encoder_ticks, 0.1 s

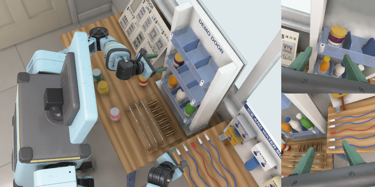R joints 98 60 -79 121 65 -49 44, 533 -176 307, 58 47 -66, 47 -86 -21, 65. L joints 79 45 -52 132 13 -106 71, 533 265 386, 86 30 -41, 33 -94 2, 74. Torso joints 461. Base. Camera 253 -499 1712, 11 42 -90, 98 -18 4
3165,2730,1148,3424,2784,1489,2552,65,2945,2564,1455,3555,2200,837,2853,74,461,0,0,2048

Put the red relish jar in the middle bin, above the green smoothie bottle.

3166,2730,1149,3424,2784,1488,2553,65,2859,2603,1427,3612,2119,837,2910,74,461,0,0,2048
